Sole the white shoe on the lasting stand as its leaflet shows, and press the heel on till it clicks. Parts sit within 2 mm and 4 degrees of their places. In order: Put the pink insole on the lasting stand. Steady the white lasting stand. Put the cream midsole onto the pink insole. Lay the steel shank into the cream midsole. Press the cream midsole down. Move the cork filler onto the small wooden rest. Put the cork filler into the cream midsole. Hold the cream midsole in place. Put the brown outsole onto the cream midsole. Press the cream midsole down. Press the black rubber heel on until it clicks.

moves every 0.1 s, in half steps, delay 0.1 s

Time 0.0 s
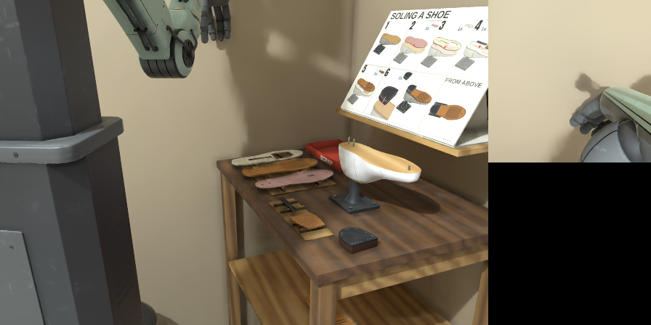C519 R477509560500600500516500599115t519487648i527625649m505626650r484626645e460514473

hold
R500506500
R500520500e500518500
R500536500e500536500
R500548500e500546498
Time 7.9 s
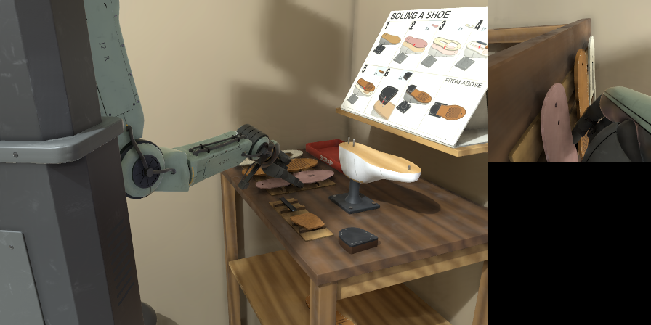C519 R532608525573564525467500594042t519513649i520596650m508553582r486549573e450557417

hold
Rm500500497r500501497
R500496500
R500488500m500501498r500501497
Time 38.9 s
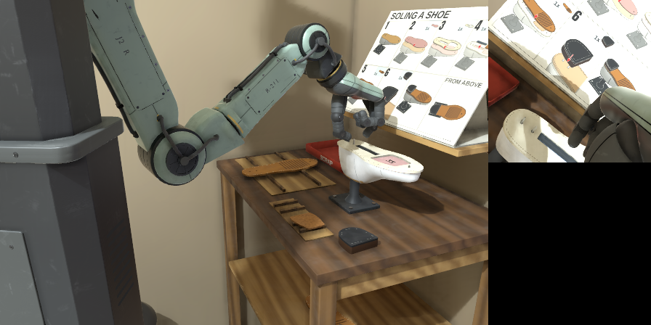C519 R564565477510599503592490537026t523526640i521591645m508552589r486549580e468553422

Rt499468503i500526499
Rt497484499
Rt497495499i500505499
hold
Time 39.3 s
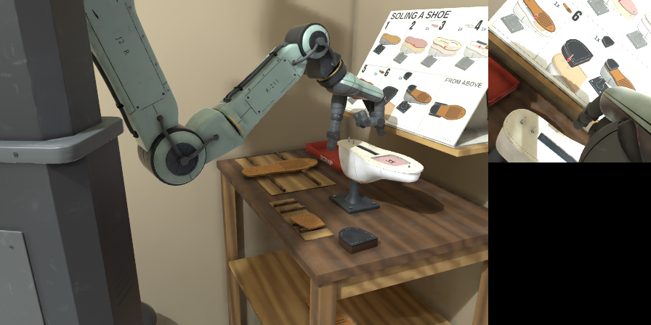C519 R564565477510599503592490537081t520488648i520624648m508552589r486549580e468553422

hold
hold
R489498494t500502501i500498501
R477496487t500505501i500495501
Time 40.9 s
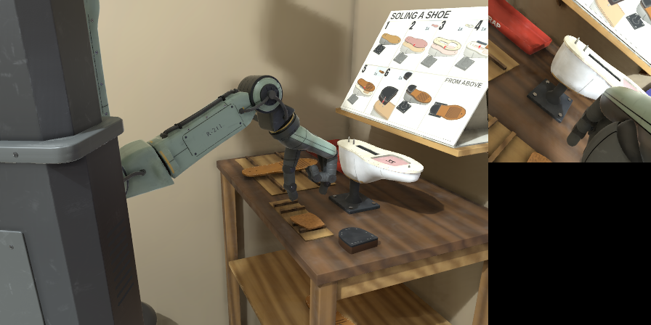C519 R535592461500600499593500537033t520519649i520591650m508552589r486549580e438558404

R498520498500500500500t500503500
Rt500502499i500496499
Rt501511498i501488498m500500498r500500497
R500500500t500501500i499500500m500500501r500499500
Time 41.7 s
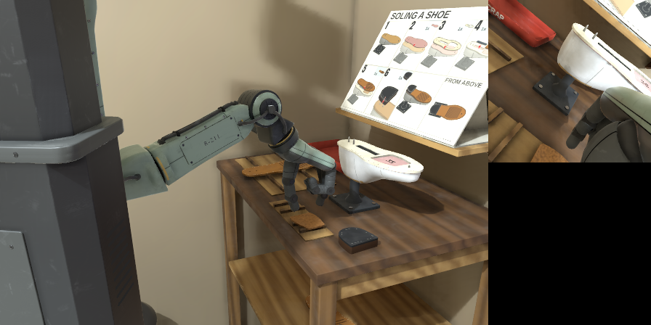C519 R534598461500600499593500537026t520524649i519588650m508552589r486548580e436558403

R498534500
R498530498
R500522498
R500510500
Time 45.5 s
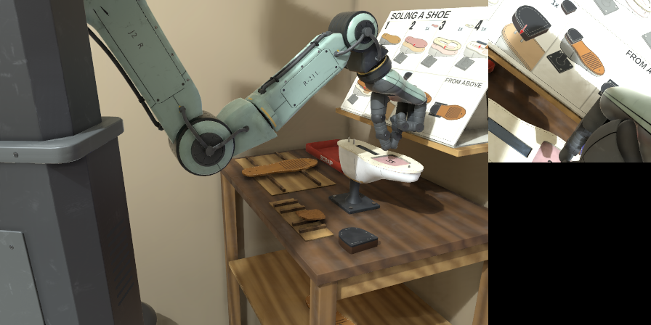C519 R578563461500600500594500533000t520546649i522564651m508552589r486549580e481548420

hold
Rt500504498i500494498m500500499r500500499
Rt501508497i501490497m500500496r500500496
hold
R487500499498502500500t500501499i500499499m500500498r500500499
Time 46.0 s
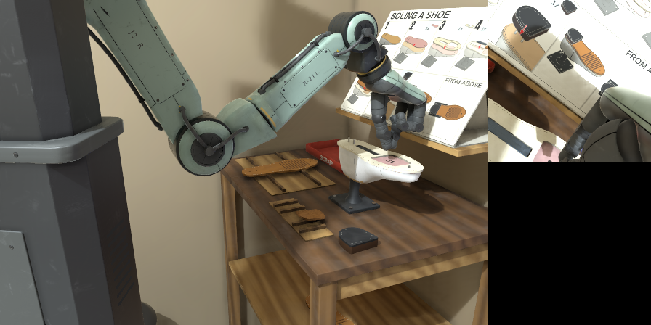C519 R578563461500600500594500533000t519547648i522562650m508552588r486549578e481548420

R473500498t500488500i498517502m500500502r500500502
R452502498498504500500t500478500i497524500m500500504r500500503
R433504501496506499500t500479501i497523500r500500503
R416514502492508500500
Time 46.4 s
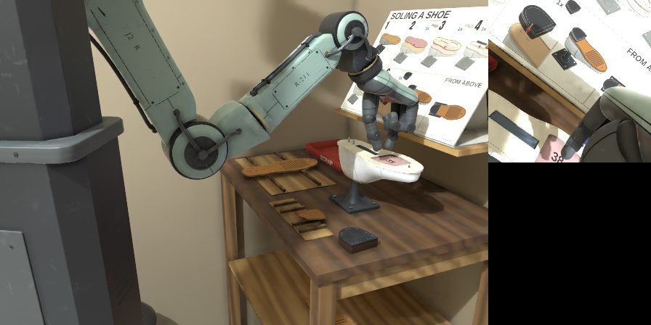C519 R572563460500600499595500531008t519537648i521576651m508552588r486549578e477550420

R408526508492510500500
R411542515492510500500
R419558524490508500500
R433572531492508500500
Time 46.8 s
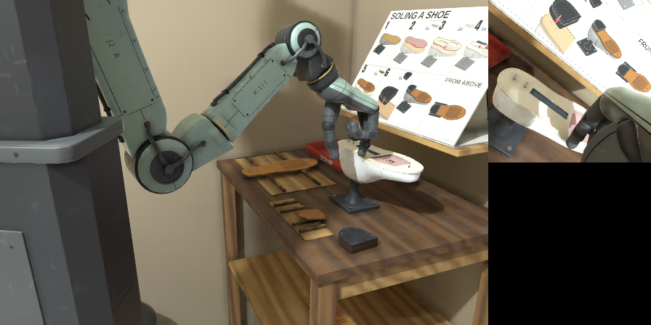C519 R554569462501600493597501524027t519524649i519588651m508552590r486549580e461555417

R446580534494508501500
R456580532494508501500
R465574528494506499500
R475560518
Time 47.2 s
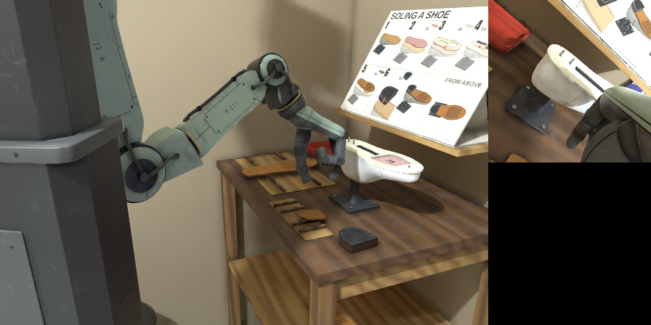C519 R541585468501599487598502518027t519524649i519588651m508552590r486549580e450557413

R488542509500502500500
R495522505
hold
R500500500
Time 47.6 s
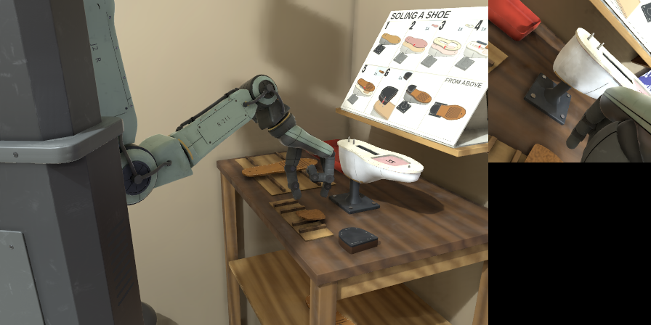C519 R537595471501599486599502516027t519524649i519588651m508552590r486549580e447557412

hold
hold
R500512498500500498500
R498528498499500496500
R498538500501500494500
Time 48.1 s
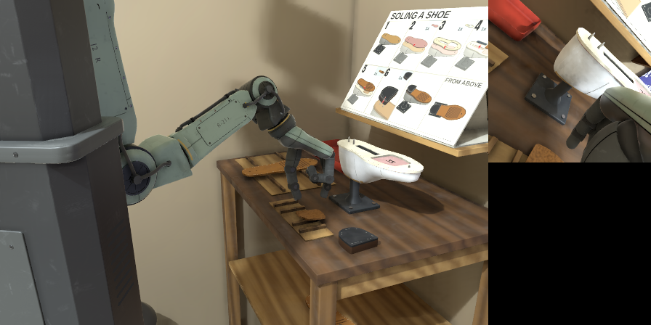C519 R537596471501599486599501516027t519524649i519588651m508552590r486549580e447558412

R500540500
R500534500
R500524500
R500512500
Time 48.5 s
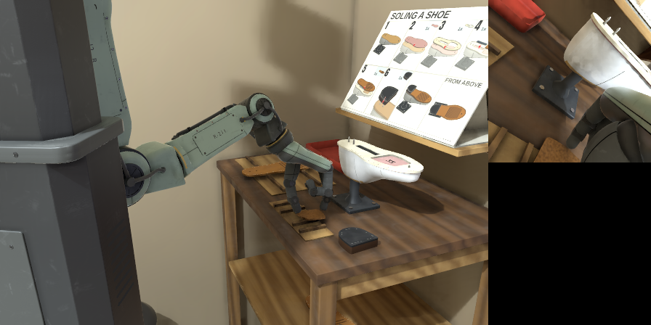C519 R537604471504599486599499516027t519524649i519588651m508552590r486549580e445558410

Ri500500499
hold
hold
Rt500503500i500499500
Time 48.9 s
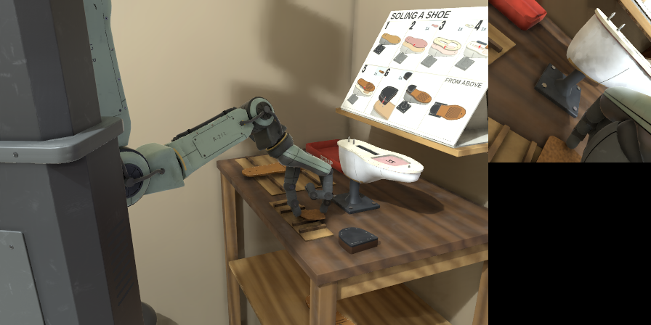C519 R537606471504599486599498516027t519524649i519588650m508552590r486549580e445558410

Rt500506499i500496500
hold
Rt500506500i500495500
Ri500496500
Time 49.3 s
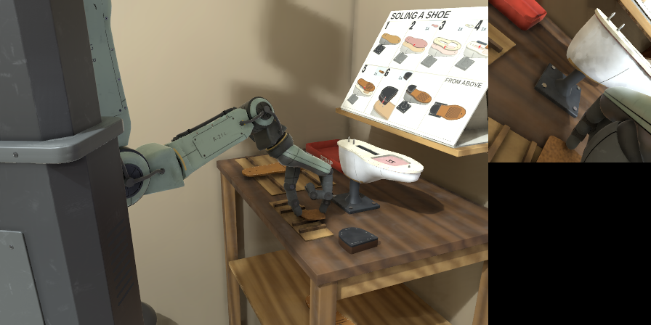C519 R537606471504599486599498516023t519527648i520586650m508552590r486549580e445558410

Rt500503500i500495500
Rt500505500i500499500
hold
Rt501500500i500498500
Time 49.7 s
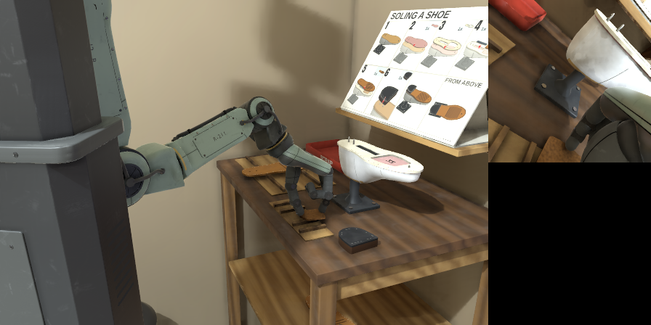C519 R537605471504599486599498516018t519531649i520585650m508552590r486549580e445558410

R500500498t501504499i501493499m500500499r500500499
R500492498t501507498i501490498m500500496r500500496
R500482500
R503464497500498500500m500500496r500500496
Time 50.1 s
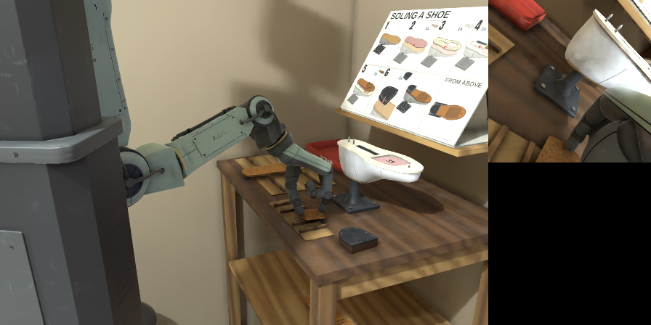C519 R537604470504599486599498516019t520531649i520584650m508552587r486549577e445558409

R509448494502496500500t500506499i501494499m500500496r500500497
R515428486502496502500t500504499i501495499m500500496r500500497
R524410480505494503500m500500497r500501497
R530400477507492505500
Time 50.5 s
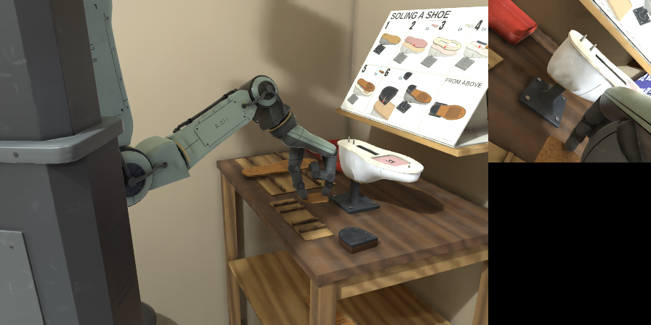C519 R540591468504599488598499519019t520530649i520584650m508552582r486549573e446558410

R535400474505492503500t500505499
R549408473505492503500t500506499i500494499
R564418474507490505500t500507499m500501499
R583440476507490505500i501493499m500501498r500501498
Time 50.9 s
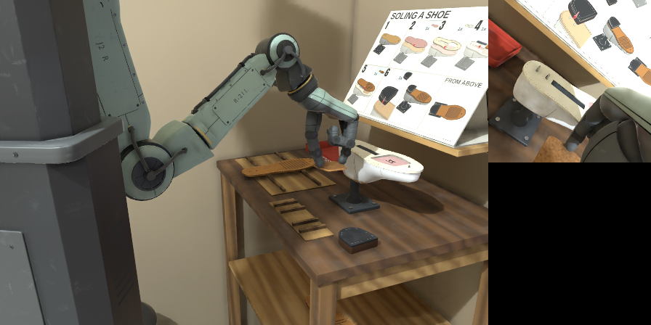C519 R549570463502600493597500525018t520530649i520583650m508552581r486550572e455557415

R596462479507492503500t500508498i501492498m500501497
R597478487506494501500m500500497r500501497
R591490494506494501500r500501498
R572498501m500500498
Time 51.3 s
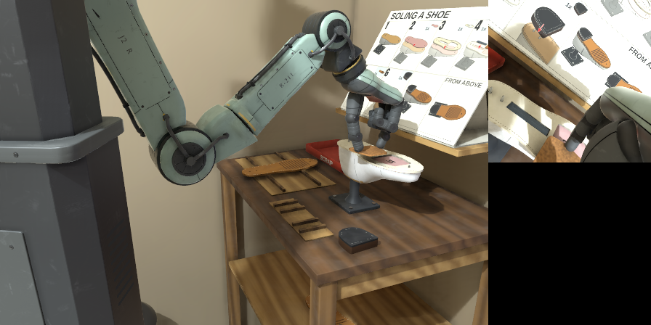C519 R569563460500600499595501532019t520530649i520583650m508553577r486551569e473552419

R548504506
R524504505
hold
Rt500507499i501493499r500500499
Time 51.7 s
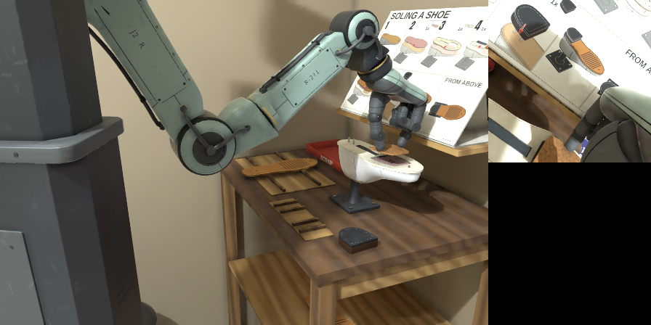C519 R578563460499600500594501533019t520530649i520583650m508554576r486552568e482548420

Rt500505499i501495499m500500501r500500501
Rt500504499i501496499m500500503r500499502
R502504500502498500500m500499504r500498504
R502508500502496500500m500499504
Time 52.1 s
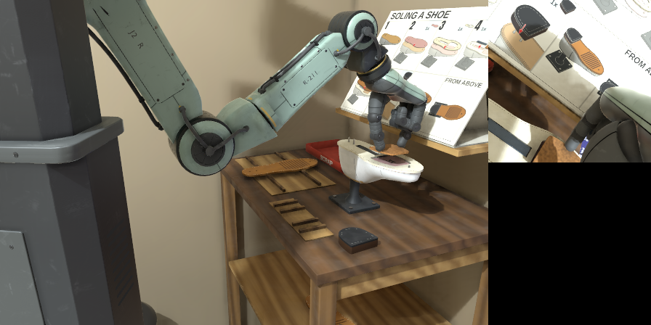C519 R578563460500600500594500533019t520530649i520583650m508553578r486551570e481548420

R504512499504492501500
R506516499506492501500
R506520499504494499500
R504522499502496500500
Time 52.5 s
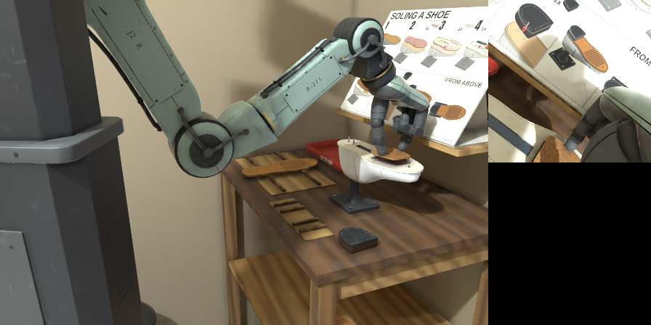C519 R579566460500600503593499537019t520530649i520583650m508552581r486550572e481549419

R502516500
R500510500
hold
R500502500
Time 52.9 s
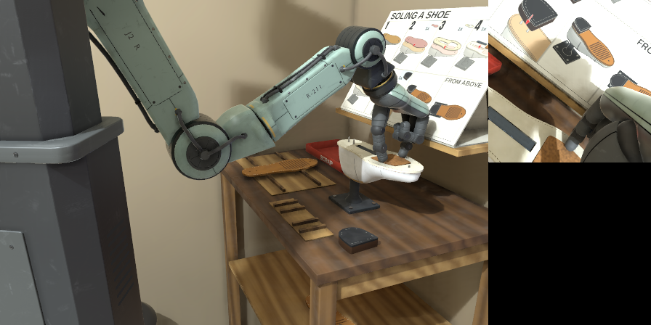C519 R580569460500600504592499539019t520530649i520583650m508552581r486550572e480549418

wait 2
Ri500496500m500500502r500500502
Rt500501500i500499500m500500504r500499504
Rt500496500i500503500m500500506r500499506
Rt499495500i499504500m500500506r500499506
Rt499494500i499505500
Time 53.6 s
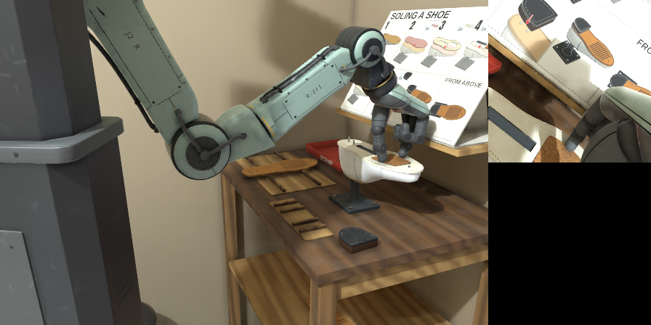C519 R580569460500600504592499539019t520530648i520584650m508552585r486549576e480549418

Rt500493501m500500503
Rt500492501i499506501
Rt499492501i499504501
Rt499492501
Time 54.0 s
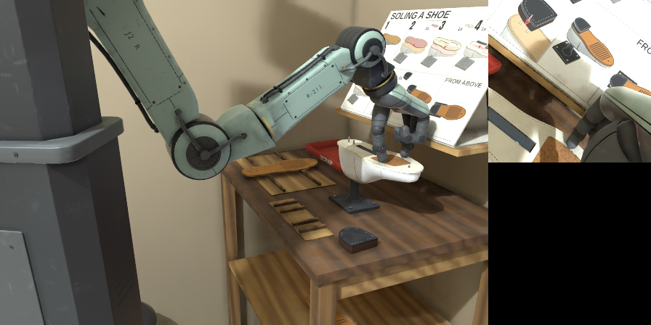C519 R580569460500600504592499539023t520528648i520588650m508552590r486548580e480549418

Rt499491500
Rt499491501
Rt499491501
Ri500499500
R497498503500498500500t499492500i500502499
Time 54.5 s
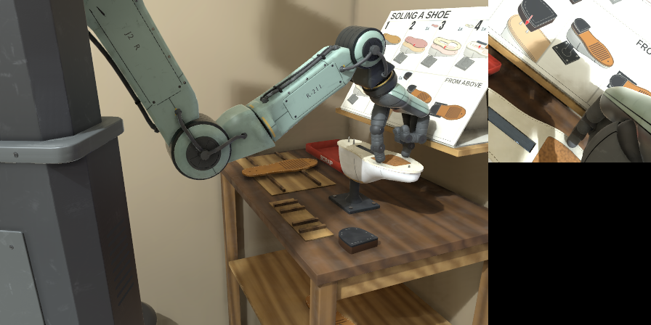C519 R580569460500600504592499539030t519522649i519590651m508552590r486548580e480549418

R492486508502496498500t500488499i501505499
R484474520503490493500t500489500i500509500
R469472536502482489500t501494500i500510500
R456478551503476485500t501495500i500510500
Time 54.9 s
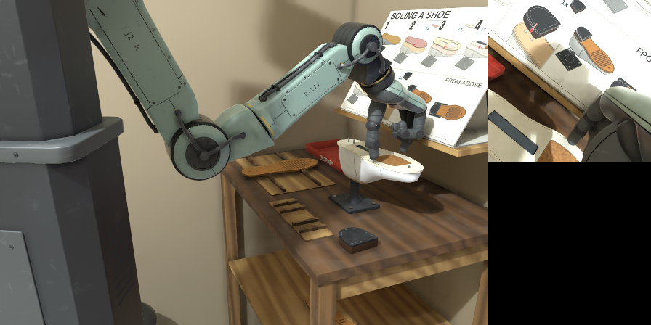C519 R578566462502600505591496542044t519511649i520595650m508552590r486548580e479549418

R450484560502472483500t500494500i500510500
R447492565502470481500t500493500i500510500
R445496567502468481500i500506500
R443500568502468481500t500497500
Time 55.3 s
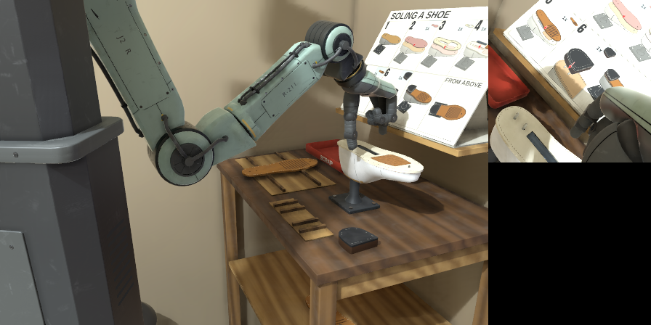C519 R568562475514599507579485559058t519503649i519609650m508552590r486548580e471552419

R445504567500468480500
R447510567499468478500
R450512568499468478500
R451516566498470480500
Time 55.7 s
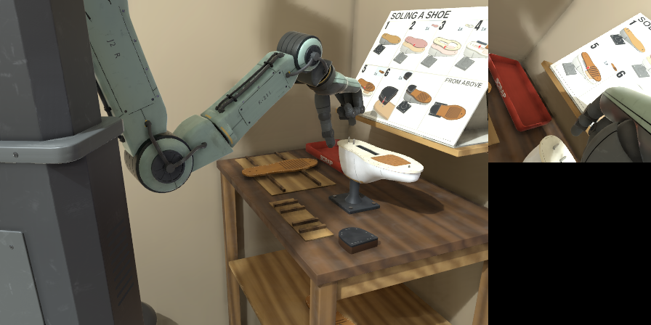C519 R557563490527596511559474577062t519500649i519611650m508552590r486548580e461555418

R455520565495470479500
R457524567493470477500
R460526568493470479500
R462530568493472479500
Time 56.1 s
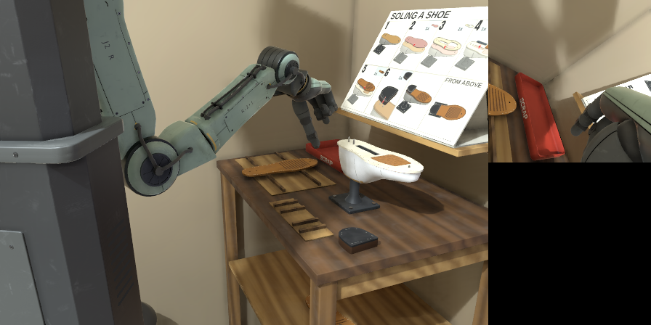C519 R547567505540590515535470589062t519500649i519611650m508552590r486548580e456556418

R463536565493472477500
R464538567490472475500
R466542567490472475500
R470544566489474476500
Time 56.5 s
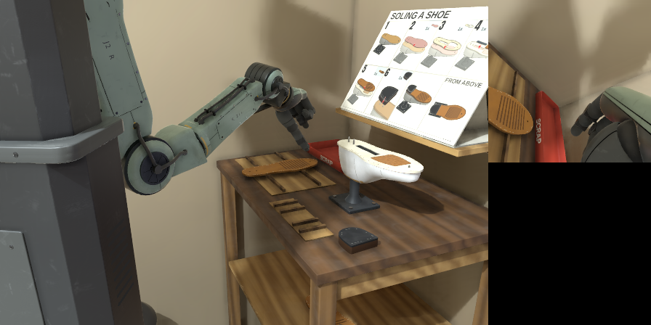C519 R539574520552584519510473596062t519500649i519611650m508552590r486548580e454556419

R470546568487474476500
R470548568487474476500
R470550568487476476500
R471552566487476476500
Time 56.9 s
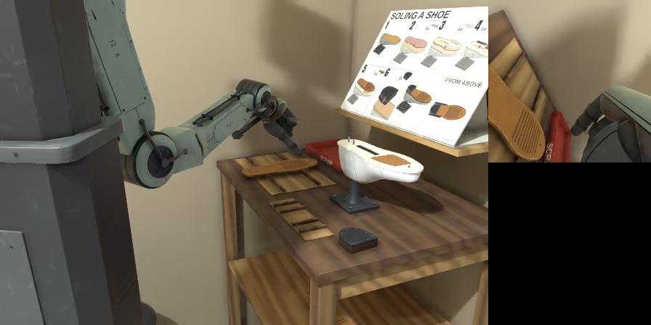C519 R532584535563575522487483598062t519500649i519611650m508552590r486548580e454555424

R473554563487478476500
R477552552488482482500
R485544534491488488500
R494530518494494493500
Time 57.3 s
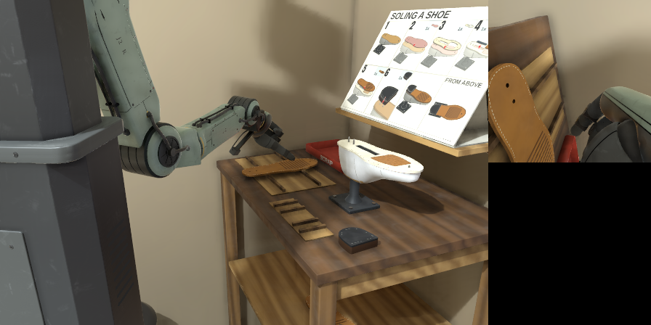C519 R527595549571566525470497595062t519500649i519611650m508552590r486548580e456553432

R497514505
hold
hold
hold
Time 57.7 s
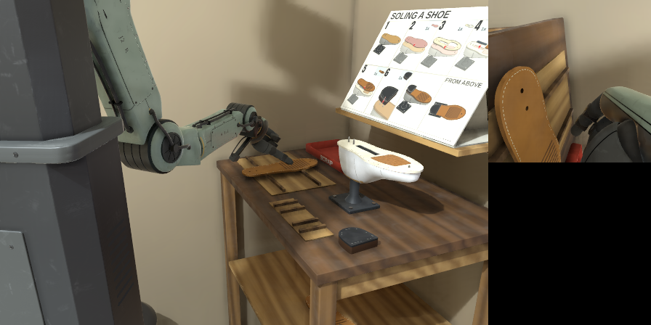C519 R526599551573564525467500594062t519500649i519611650m508552590r486548580e456553434

R502514502
R502526502
R502532502
R502534500502500500500
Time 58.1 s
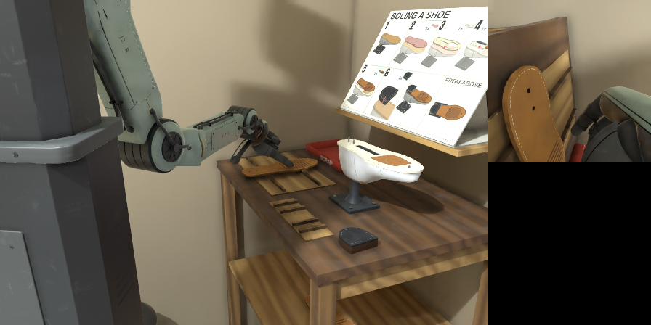C519 R526602551572564525467500594062t519500649i519611650m508552590r486548580e456553434

R502528500
R500520500
R498510500
hold
